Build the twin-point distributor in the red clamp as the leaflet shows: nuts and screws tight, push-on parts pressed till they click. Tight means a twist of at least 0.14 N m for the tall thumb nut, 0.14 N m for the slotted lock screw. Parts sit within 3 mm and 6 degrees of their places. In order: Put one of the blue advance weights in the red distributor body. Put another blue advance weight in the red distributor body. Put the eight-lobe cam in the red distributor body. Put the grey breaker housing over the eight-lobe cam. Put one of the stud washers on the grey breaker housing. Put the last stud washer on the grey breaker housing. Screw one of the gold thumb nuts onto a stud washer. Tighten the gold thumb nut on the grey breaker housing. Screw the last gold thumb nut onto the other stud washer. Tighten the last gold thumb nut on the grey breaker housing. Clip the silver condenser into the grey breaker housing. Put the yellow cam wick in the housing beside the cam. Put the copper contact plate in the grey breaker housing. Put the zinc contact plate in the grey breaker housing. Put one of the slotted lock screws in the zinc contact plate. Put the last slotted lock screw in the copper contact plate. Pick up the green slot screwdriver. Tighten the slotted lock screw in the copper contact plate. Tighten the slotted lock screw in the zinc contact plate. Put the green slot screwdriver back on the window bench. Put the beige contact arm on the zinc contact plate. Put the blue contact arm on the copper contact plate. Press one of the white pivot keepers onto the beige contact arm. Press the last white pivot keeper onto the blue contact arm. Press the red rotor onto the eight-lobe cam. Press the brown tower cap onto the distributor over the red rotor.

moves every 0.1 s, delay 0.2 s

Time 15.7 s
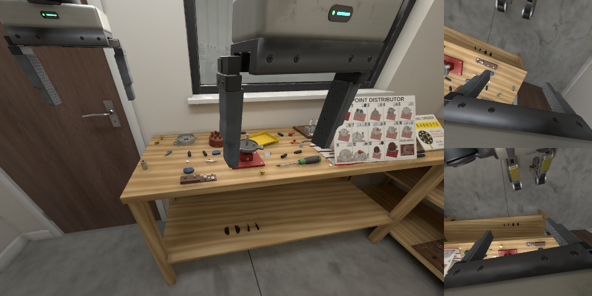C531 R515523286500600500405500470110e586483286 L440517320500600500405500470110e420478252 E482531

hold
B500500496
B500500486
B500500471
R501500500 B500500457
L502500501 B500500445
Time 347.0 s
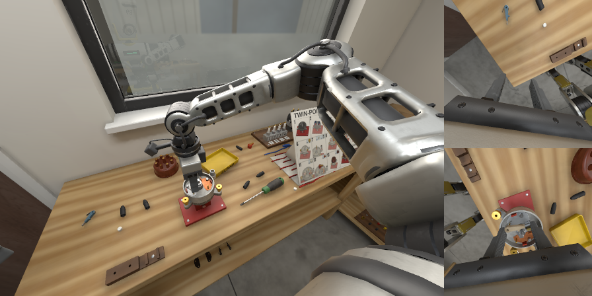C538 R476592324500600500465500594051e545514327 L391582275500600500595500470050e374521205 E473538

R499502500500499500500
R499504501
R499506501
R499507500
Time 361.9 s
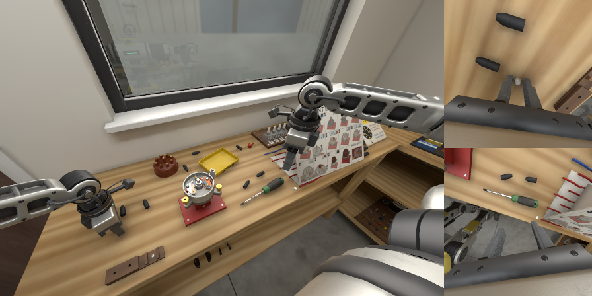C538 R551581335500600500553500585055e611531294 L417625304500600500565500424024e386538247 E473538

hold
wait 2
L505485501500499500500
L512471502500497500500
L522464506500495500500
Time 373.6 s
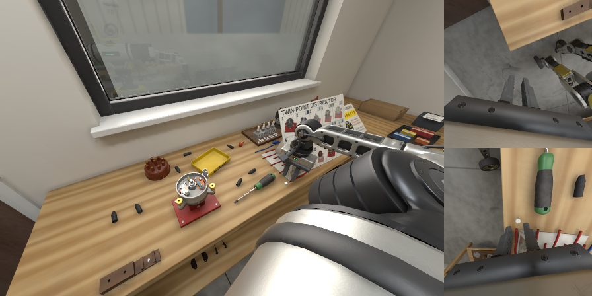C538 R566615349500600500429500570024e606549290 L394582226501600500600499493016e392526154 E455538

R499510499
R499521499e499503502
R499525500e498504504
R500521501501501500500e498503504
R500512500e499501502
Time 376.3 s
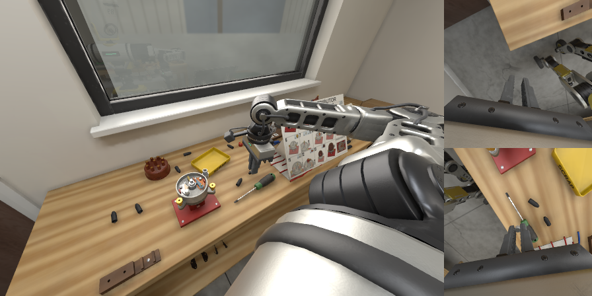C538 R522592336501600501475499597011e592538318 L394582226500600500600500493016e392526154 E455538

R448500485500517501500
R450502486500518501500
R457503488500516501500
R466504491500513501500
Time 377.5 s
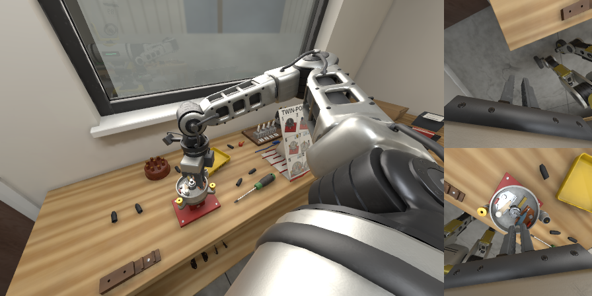C538 R482593324500600500517500599011e550519341 L394582226500600500600500493016e392526154 E455538

R500501500
R500503501
R500507501
R501510500
R501512500
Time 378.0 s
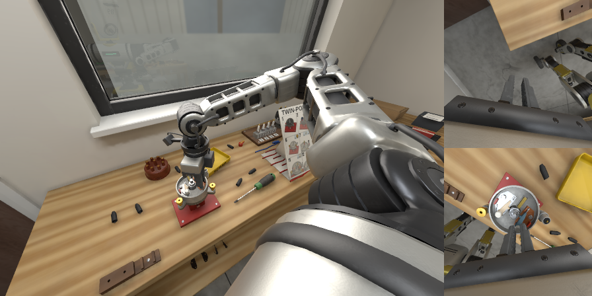C538 R482593325500600500517500599011e550519341 L394582226501600500600499493016e392526154 E455538

R500514500
R500514500
hold
hold
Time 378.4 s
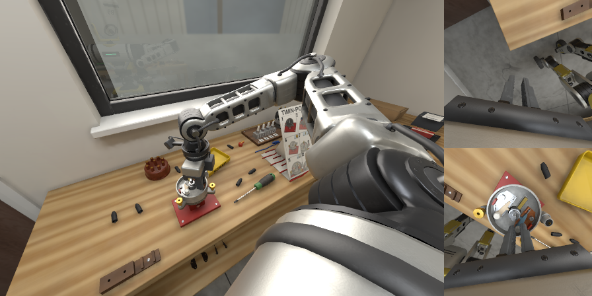C537 R482596325500600500517500599011e549521341 L394582226500600500600500493016e392526155 E455538

R500503501
R500498501
hold
R500497501
hold
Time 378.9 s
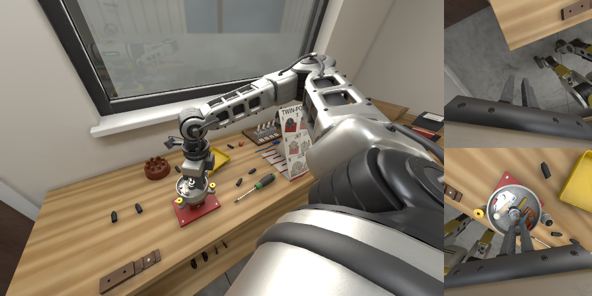C538 R482596324501600499517500599011e550521341 L394582226501600500600499493016e392526154 E455538

hold
R500497501501500500510
R500497501501500500505
hold
hold
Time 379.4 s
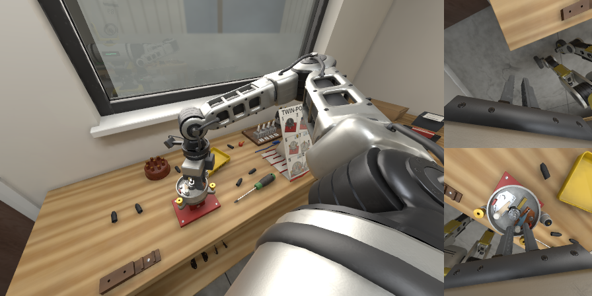C538 R482595325500600500517500599021e550521341 L394582226500600500600500493016e392526154 E455538

R501492501500499500500
R502477505500497500500
R507473516501495499522e513490495
R514482531501492498500
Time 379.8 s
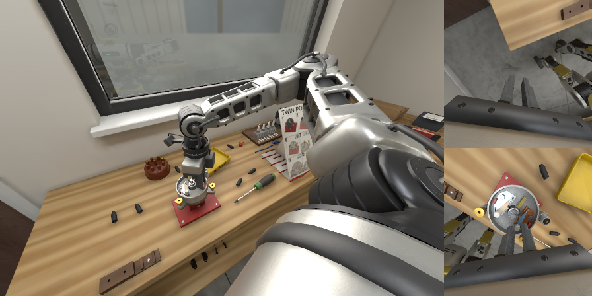C538 R483593325500600500516500599016e550520341 L394582226501600500600499493016e392526154 E455538

R519496541501487498500
R521507545502484497500
R522514546502483496500
R522516548502483497500
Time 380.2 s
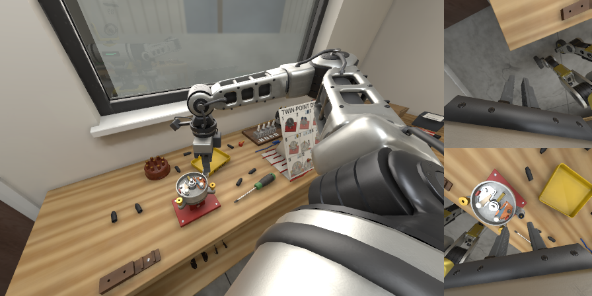C538 R489586339502600502501498600038e558519339 L394582226501600500600499493016e392526154 E455538

R522518549502484497500e509506498
R522518549502484497500e505505499
R522518548502484497500e501503500
R522518548502484497500e499505501
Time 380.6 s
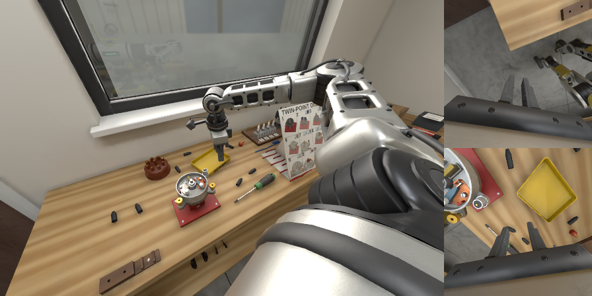C538 R498594359506600506477496597038e563523338 L394582226500600500600500493016e392526154 E455538

R521517549502484496500
R522518549501484496500
R521518549501484496500
R521518548501485496500
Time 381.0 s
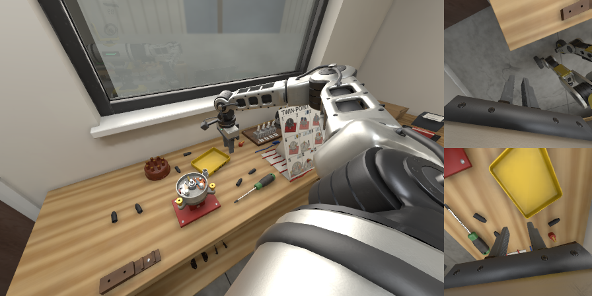C538 R508602380510599509455496589038e562525338 L394582226500600500600500493016e392526154 E455538

R521517548501485496500
R521517548501484497500
R519516544502485497500
R515513536502488497500
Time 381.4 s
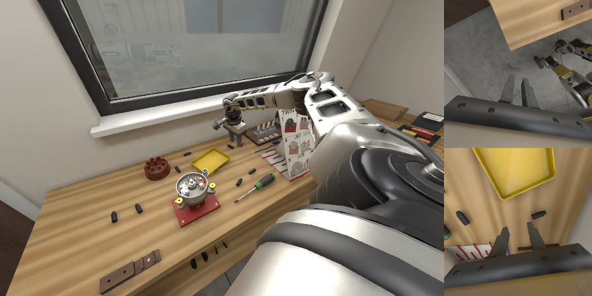C538 R517609400513598512437499577038e554529341 L394582226500600500600500493016e392526154 E455538

R509509524501492498500
R503504511
hold
hold
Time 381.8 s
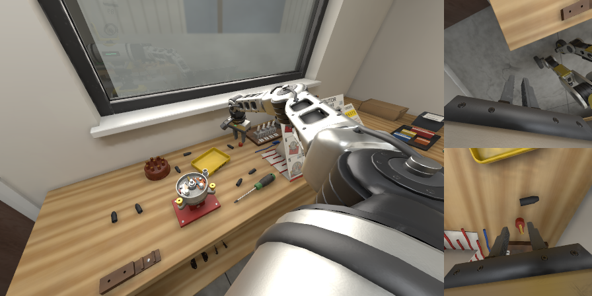C538 R523614413514598515426500567038e544536343 L394582226500600500600499493016e392526154 E455538

hold
R501503502500496500500
R502505504500491500500
R502508505500487500500
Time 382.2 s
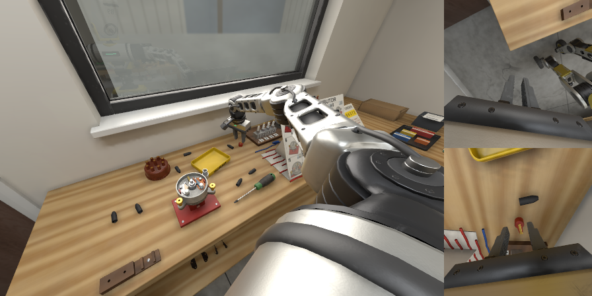C538 R523614414514598516425500566038e543537343 L394582226501600500600499493016e392526154 E455538

R503509505500485500500
R503509505500485500500
R503510504500488500500
R501514502500493500500
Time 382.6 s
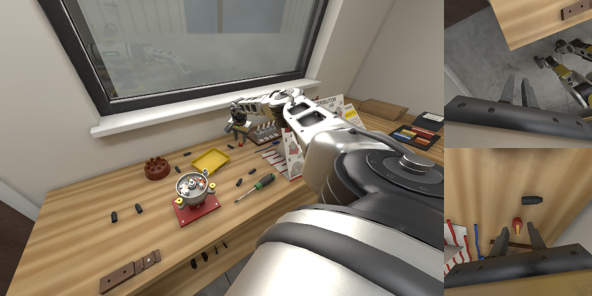C538 R524617416511598518414500551038e543539342 L394582226501600500600499493016e392526154 E455538

R501518501
R501513501
hold
R500500500
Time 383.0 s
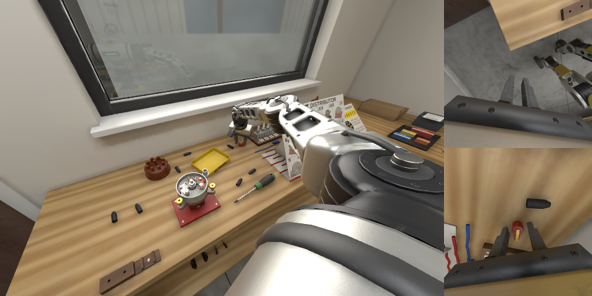C538 R525624417509598519410500543038e541543342 L394582226500600500600499493016e392526154 E455538

R500499500500500500462
R500500500
hold
hold
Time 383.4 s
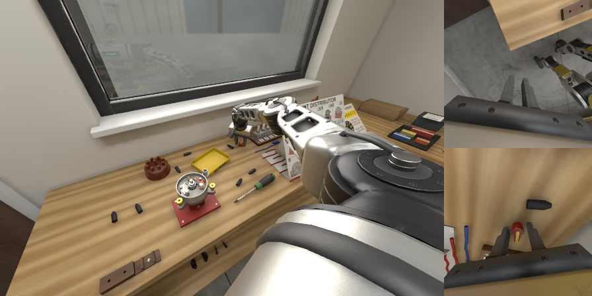C538 R525624417509598519410500543023e540545342 L394582226501600500600499493016e392526154 E455538

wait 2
R496487493
R491475484500501500500
R486472473500503500500e531467498
R480476463500504500500e527472496 Le500500501
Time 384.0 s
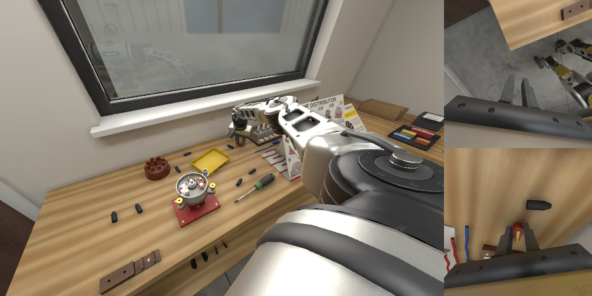C538 R524622416509598519410500543023e543542342 L394582226501600500600499493016e392526154 E455538

R477478458499504500500
R476477456499504500500
R476476456499504500500e517493495
R475476457500503500500e512495496
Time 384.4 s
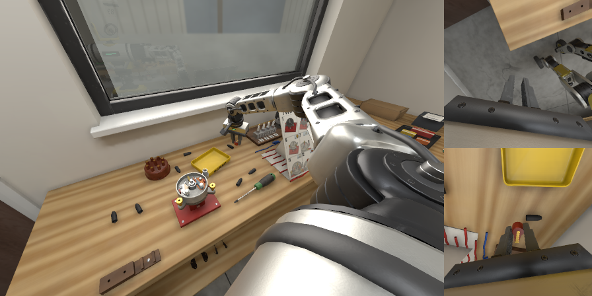C538 R517611402510598519412500547023e555530341 L394582226501600500600499493016e392526154 E455538

R476477457499503500500e507492497
R475477457499504500500
R475477457499504500500
R475477456500504500500
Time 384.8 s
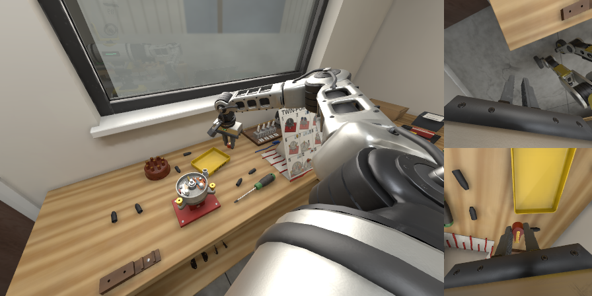C538 R507601384511598518414500552023e561527339 L394582226501600500600499493016e392526154 E455538

R476477456500504500500
R476478456499504500500
R475481456499504500500
R474484455499504500500e477485503
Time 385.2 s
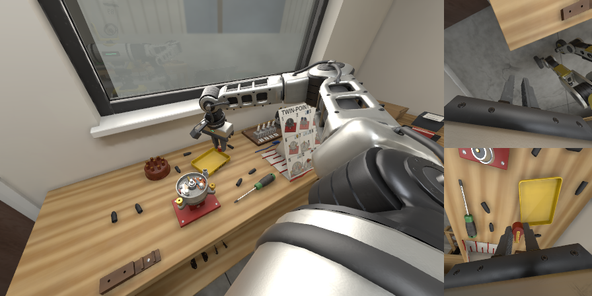C538 R496591365512598518418500557023e559523339 L394582226500600500600499493016e392526154 E455538

R474489454500504500500e472485503
R474493453500504500500
R475500455499504500500
R477506459499504500500
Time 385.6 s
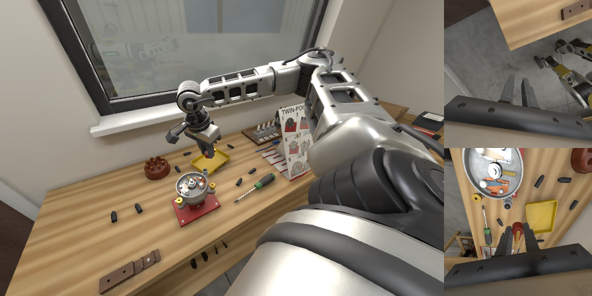C538 R486584346513598517421500561023e549518340 L394582226501600500600499493016e392526154 E455538

R482510468
R488510478
R494507488
R498503496
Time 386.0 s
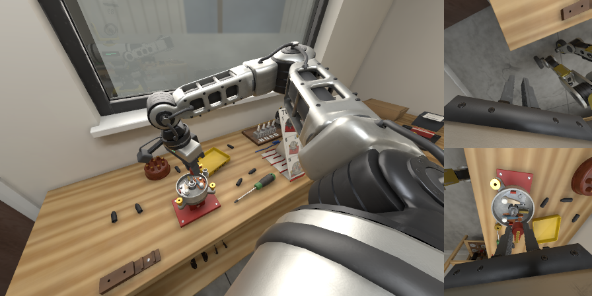C538 R476586329514598516424500565023e535516341 L394582226500600500600499493016e392526154 E455538

hold
R500500500500501500500
R500500500
hold
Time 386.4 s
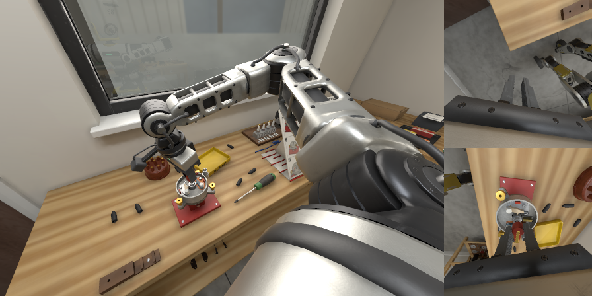C538 R474587326514598516424500565023e533517341 L394582226500600500600499493016e392526154 E455538

hold
R500502500500498500500
R500503500500497500500
R501507500
R501511500
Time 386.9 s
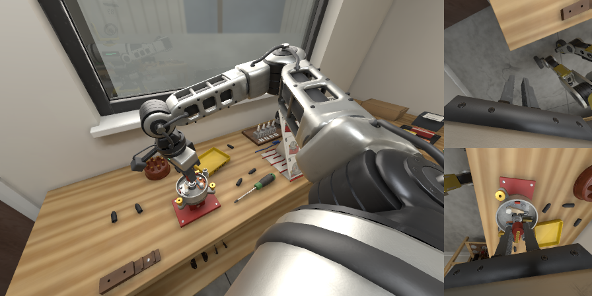C538 R474588326514598516424500565023e532517341 L394582226501600500600499493016e392526154 E455538

R500513500
R499515500
R499516500
R499514499
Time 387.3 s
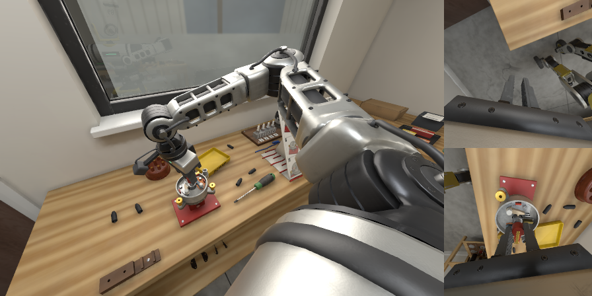C537 R474590326514598517423500564023e532518342 L394582226500600500600500493016e392526155 E455538

R499515500
R499515500498499500500
hold
hold
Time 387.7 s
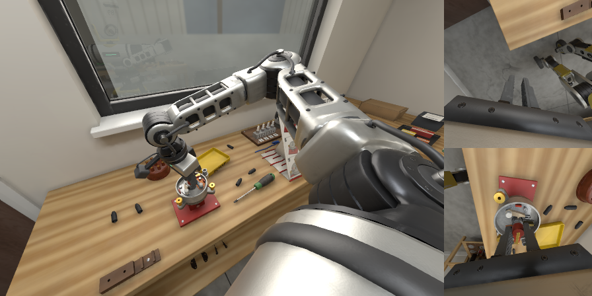C537 R474592326514597518423500564024e531519342 L394582227500600500600500493016e392526155 E455538

R499509500
R499504500
R499500500
R499497500e503495500
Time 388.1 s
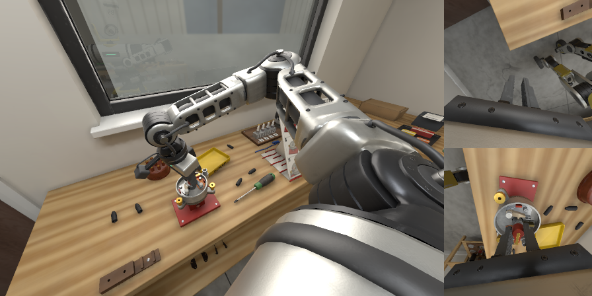C537 R474592326514597517423500563023e531519342 L394582226500600500600500493016e392526155 E455538

R499496500
hold
hold
hold
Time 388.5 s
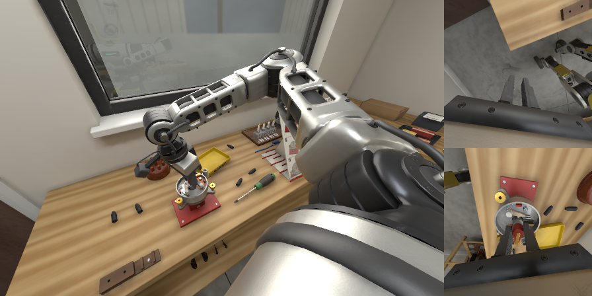C538 R475592326514598516423501563023e532518342 L394582226500600500600500493016e392526154 E455538

R499495500
R499490500
R499492500
hold
R501500500
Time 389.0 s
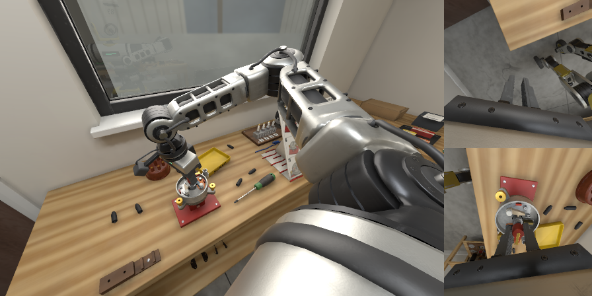C538 R474590326514598516423501563023e532518341 L394582226500600500600500493016e392526154 E455538

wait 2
R500501500
R500503500
R500507500
R500509500
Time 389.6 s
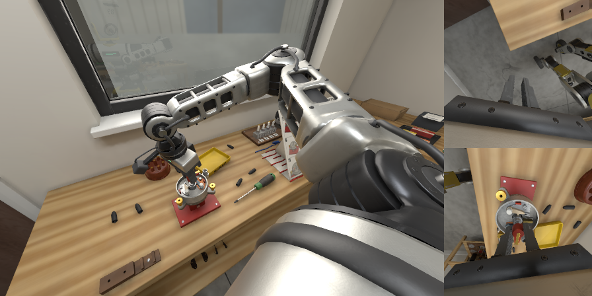C538 R475589326514598516423501563023e532517341 L394582226501600500600499493016e392526154 E455538

R500510500
R500512500
R500515500
R500516500
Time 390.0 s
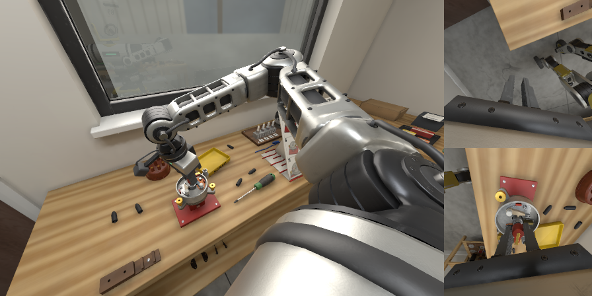C537 R474591326514598517423500563023e531518342 L394582226500600500600500493016e392526155 E455538

R500512500
R500515500
hold
R500515500
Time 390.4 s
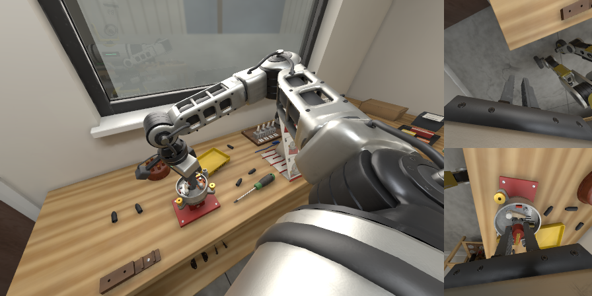C537 R474593326514598517423500563023e531520342 L394582226500600500600500493016e392526155 E455538

hold
hold
R500510500
R500505500
R500501500
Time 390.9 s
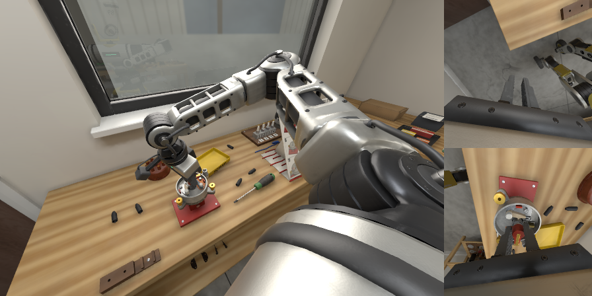C537 R474593326514597518423500563023e531520342 L394582226500600500600500493016e392526155 E455538

R499497500
R499496500
hold
hold
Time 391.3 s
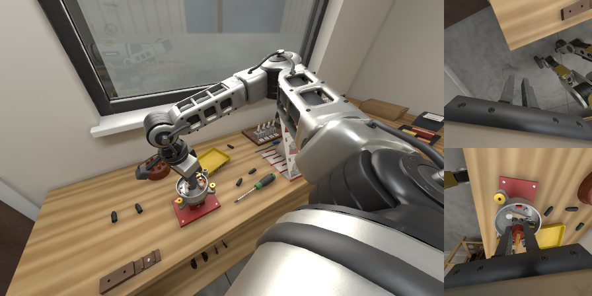C538 R475593326514598516423500563023e532519342 L394582226501600500600499493016e392526154 E455538

R499496500500500500510
R500496500500500500509
hold
hold
R500499500
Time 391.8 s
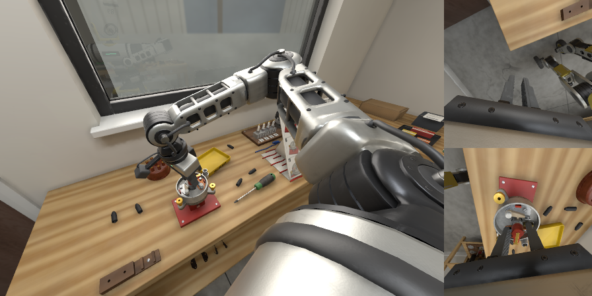C538 R475592326514598517423500563032e532519342 L394582226500600500600500493016e392526154 E455538

R498487501
R494477503499500500495
R481480511498498501500e492489497
R467490520496495502500
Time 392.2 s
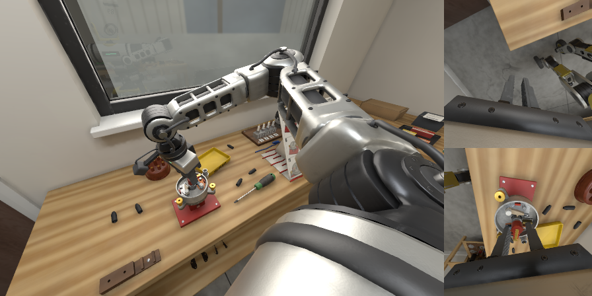C538 R474589326514598516423501563027e532518342 L394582226500600500600499493016e392526154 E455538

R459499525495494502500
R458504525496495502500
R459509525496495503500
R459514524496494503500
